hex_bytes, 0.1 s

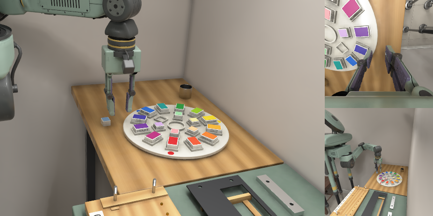R -76 374 786, 1 100 0, -95 1 -32, 32. Camera 438, 4 43 90, 100 -8 0

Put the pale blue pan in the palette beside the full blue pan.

79687284C7EA809787BAB
